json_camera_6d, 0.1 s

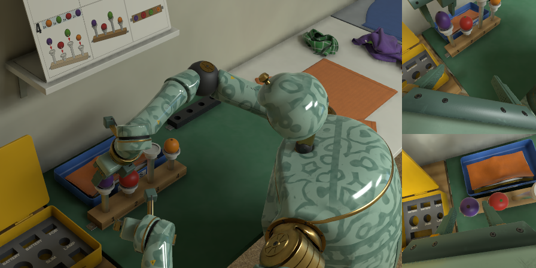R -241 104 1508, -43 47 77, 66 -42 62, 60. L -142 229 1402, -23 10 97, 94 27 19, 110. Base. Camera 1172, 7 -79 -60
{"right": {"position": [-0.241, 0.104, 1.508], "rotation": [-0.614, -0.779, 0.131, 0.664, -0.419, 0.619], "gripper": 0.060}, "left": {"position": [-0.142, 0.229, 1.402], "rotation": [0.240, -0.958, 0.154, 0.944, 0.267, 0.194], "gripper": 0.110}, "base": [0.000, 0.000, 0.000]}

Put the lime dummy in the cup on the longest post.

{"right": {"position": [-0.230, 0.089, 1.486], "rotation": [-0.614, -0.779, 0.131, 0.664, -0.419, 0.619], "gripper": 0.060}, "left": {"position": [-0.142, 0.229, 1.402], "rotation": [0.240, -0.958, 0.154, 0.944, 0.267, 0.194], "gripper": 0.110}, "base": [0.000, 0.000, 0.000]}
